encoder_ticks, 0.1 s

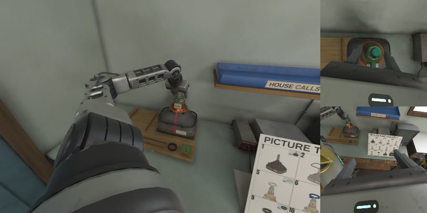R joints 39 113 36 123 -28 73 -7, 211 -179 590, 57 61 -55, 81 -52 26, 110. L joints -38 84 46 94 -115 69 37, 435 609 248, 47 33 -82, 57 -82 0, 62. Torso joints 430. Base. Head 66 31. Camera 77 82 546, 35 78 -51, 91 -41 0
2489,3337,2453,3442,1729,2875,1965,110,1615,3004,2566,3117,744,2830,2467,62,430,0,0,2048,2800,2400

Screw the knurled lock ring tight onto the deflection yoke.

2491,3334,2452,3445,1728,2876,1967,110,1612,2985,2605,3147,735,2870,2466,62,431,0,0,2048,2799,2400
